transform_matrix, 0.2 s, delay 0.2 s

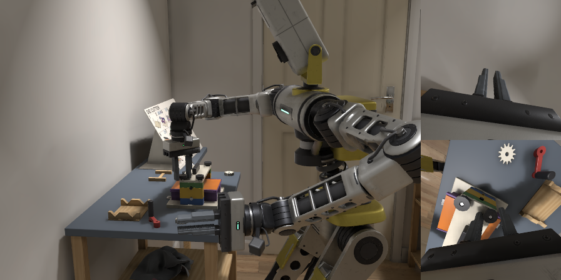R 406 -158 111, 0 -1 -100, 90 44 0, 33. L 429 369 169, 100 0 0, 0 0 100, 13. Base. Camera 457 1155 511, -11 -97 -21, -99 11 -2
right matrix: -0.439 0.899 0.002 0.406 0.899 0.439 -0.008 -0.158 -0.008 -0.002 -1.000 0.111; gripper: 0.033
left matrix: -0.004 0.000 1.000 0.429 1.000 -0.001 0.004 0.369 0.001 1.000 0.000 0.169; gripper: 0.013
base: 0.000 0.000 0.000

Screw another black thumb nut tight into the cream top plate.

right matrix: 0.074 0.997 -0.003 0.406 0.997 -0.074 -0.008 -0.158 -0.008 -0.002 -1.000 0.111; gripper: 0.002
